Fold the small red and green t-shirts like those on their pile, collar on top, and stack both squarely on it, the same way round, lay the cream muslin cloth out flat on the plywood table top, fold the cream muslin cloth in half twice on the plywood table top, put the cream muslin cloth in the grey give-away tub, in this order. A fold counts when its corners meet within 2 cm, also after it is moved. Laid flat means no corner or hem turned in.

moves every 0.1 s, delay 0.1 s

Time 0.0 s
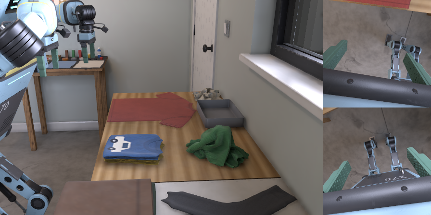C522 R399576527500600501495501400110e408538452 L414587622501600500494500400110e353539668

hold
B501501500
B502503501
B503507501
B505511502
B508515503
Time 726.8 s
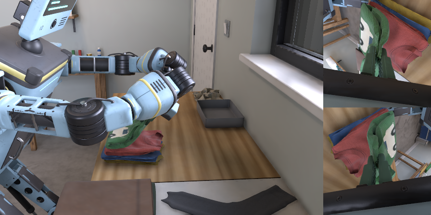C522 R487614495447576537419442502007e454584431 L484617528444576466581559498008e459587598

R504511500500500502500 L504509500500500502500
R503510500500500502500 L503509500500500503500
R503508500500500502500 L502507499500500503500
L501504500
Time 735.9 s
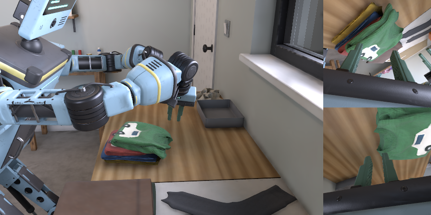C522 R512610495491593536401490502020e454574432 L489616548499572431557443441060e435596638

L490506503492509492500
L490507503491509492500
L490507503492509492505
L490507502492509492500
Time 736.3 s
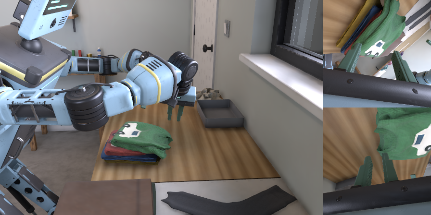C522 R512610495491593536401490503020e454574432 L485619549498563422541430442065e429601642

L490507502492508493500e489507507
L491508502493508493500
L491508502493508493504
L491508501493508493500
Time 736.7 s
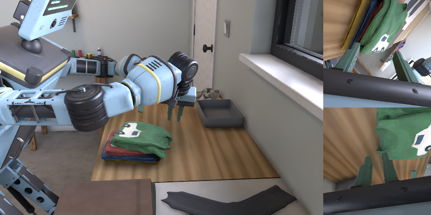C522 R512610495491593536401490503020e455575432 L480622550494555417525420446069e425604644

L491509501493508493500
L492508501493507493500
L493508502494507494503
L493508501494507494500
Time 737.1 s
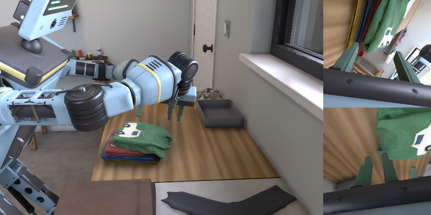C522 R512610495491593536401490502020e455575432 L476626551489546412509412453072e421609645

L493508500494506495500
L493508500495506495500
L493507501495506495503
L494506501495505495500
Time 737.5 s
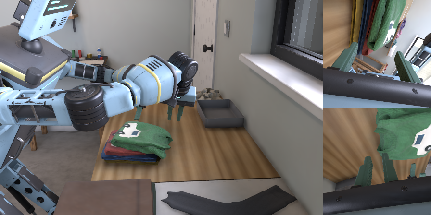C522 R512610495491593536401490503020e455575432 L474629551485541410499409459075e419612645

L495506500496504496500
L497504500498503498500
hold
hold
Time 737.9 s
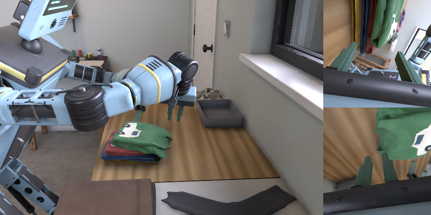C522 R512610495491593536401490503020e455575432 L472631551482537409493407463075e419614644

hold
L500500499500500500497
L500502497500500500497
L499503495
L499504495499500500500
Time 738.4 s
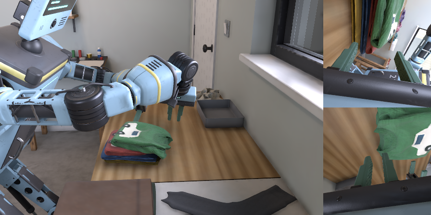C522 R512610495491593536401490503020e455575432 L472632550482537409493407463072e419615644

L499504495
L499503496
L499503495
L499503495499500500496
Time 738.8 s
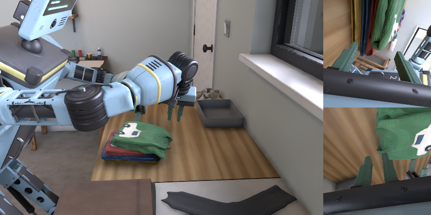C522 R512610495491593536401490502020e455575432 L471633548482537409493407464072e419616643

L499503495
L500502495
L499502495
L499502495499500500497
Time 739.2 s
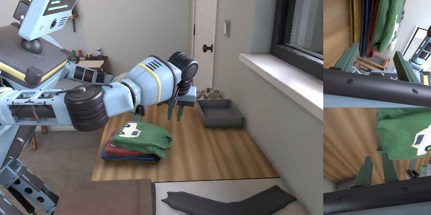C522 R512610495491593536401490502020e455575432 L471634546482536408493407465068e420617642

L499502495
L500502495
L499501494
L499501494
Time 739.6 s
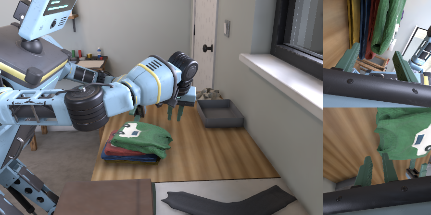C522 R512610495491593536401490502020e455575432 L471635543482535408493406466065e420618641

L499501494499500500500e502499499
L499501495499500501497
L499500495
L499500494
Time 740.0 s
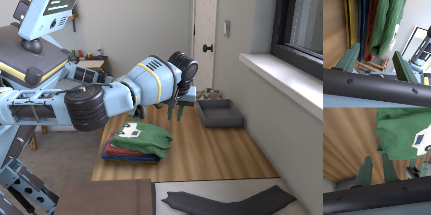C522 R512610495491593536401490502020e455575432 L470635541481534408494406467062e421618640

L499500494
L499500495
L499500495
L499500494
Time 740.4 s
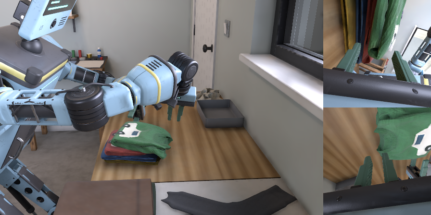C522 R512610495491593536401490502020e455575432 L470635539481534408494406467062e422619639

L498501494
L499501494
L499500494
L499500495
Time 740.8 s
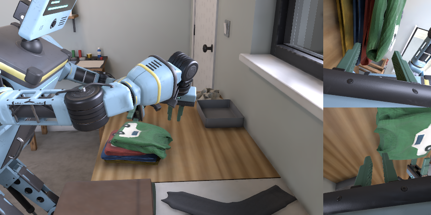C522 R512610495491593536401490503020e455575432 L469635536481534408494406467062e423620638

L499500495501500500497
L499501494
L499500495500500500495
L499499498
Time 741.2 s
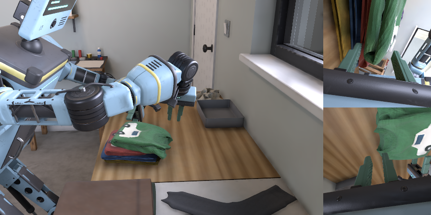C522 R512610495491593536401490502020e455575432 L469635534481534408494406466054e423620637

L500497500500500500496
L500497500
L500498500
hold
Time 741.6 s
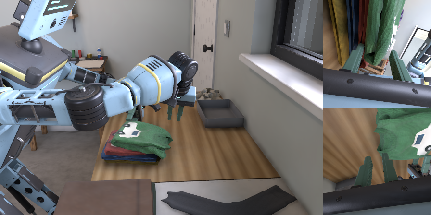C522 R512610495491593536401490502020e455575432 L468634533481534408494406466050e424620637

hold
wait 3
L499499499500500500497
L498498499500500500496
L498499499
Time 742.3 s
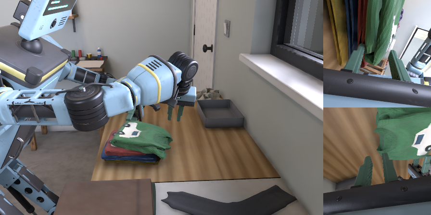C522 R512610495491593536401490503020e455575432 L468634533481534408494406466046e424620637

L499499498500500500497
L499500497
L499500497500500500497
L499501497
